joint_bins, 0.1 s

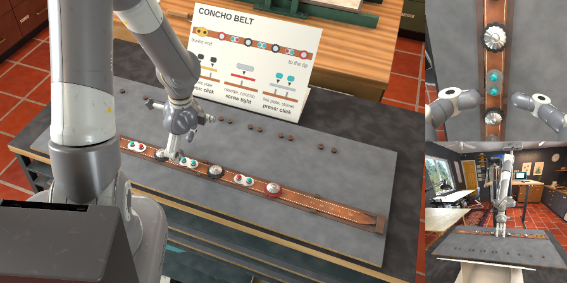R joints -6 26 -22 131 17 28 -23, 456 -99 83, 4 -1 -100, 94 -33 4, 40, tips 0 -33 158, 30 123 159, 0 30 161, -30 123 159. Torso joints 829. Base. Camera -344 -231 958, 69 5 -73, 7 -100 1

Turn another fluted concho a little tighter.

147 127 138 127 121 128 95 67 128 128 128 128 128 128 128 128 128 128 128 128 128 128 128 128
